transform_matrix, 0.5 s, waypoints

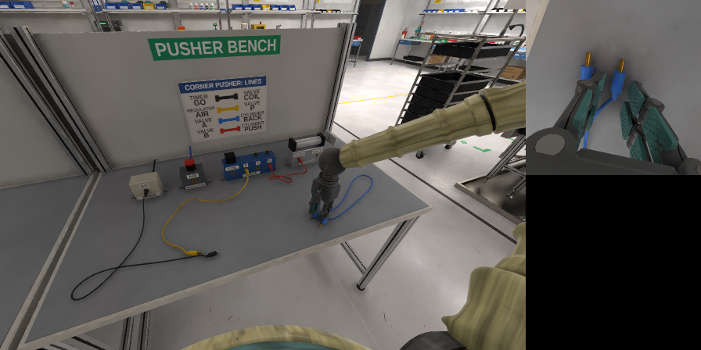R 566 -358 845, 1 0 -100, 93 37 1, 31. Base. Camera 133 -23 1426, 75 -20 -63, -25 -97 0
matrix: -0.373 0.928 0.008 0.566 0.928 0.373 0.000 -0.358 -0.003 0.008 -1.000 0.845; gripper: 0.031
base: 0.000 0.000 0.000

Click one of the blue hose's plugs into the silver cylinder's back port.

matrix: -0.373 0.928 0.011 0.566 0.928 0.373 0.001 -0.358 -0.003 0.010 -1.000 0.840
